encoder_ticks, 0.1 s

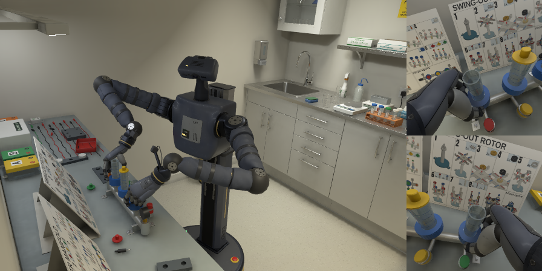R joints 120 34 -125 128 -127 67 -37, 503 -90 104, 19 36 -91, 88 -48 0, 32, tips 15 14 125, 15 79 125, 6 44 64, -10 41 57, -21 41 52. L joints 68 49 -63 106 72 -61 46, 564 116 105, -11 -39 -92, -96 26 0, 32, tips 15 -15 124, 15 -80 125, 7 -44 64, -10 -41 57, -22 -41 52. Torso joints 636. Base. Camera 1217 929 793, -73 -57 -38, -63 78 4
3411,2432,628,3510,597,2808,1631,32,15,14,125,15,79,125,6,44,64,-10,41,57,-21,41,52,2822,2600,1333,3251,2865,1352,2573,32,15,-15,124,15,-80,125,7,-44,64,-10,-41,57,-22,-41,52,636,0,0,2048

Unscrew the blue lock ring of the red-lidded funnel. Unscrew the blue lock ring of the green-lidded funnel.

3432,2520,582,3485,583,2577,1364,17,15,29,123,17,62,123,6,45,62,-11,42,57,-21,41,52,2804,2579,1335,3350,2631,1226,2933,18,16,-32,122,17,-62,123,7,-44,63,-10,-42,56,-21,-41,52,636,0,0,2048
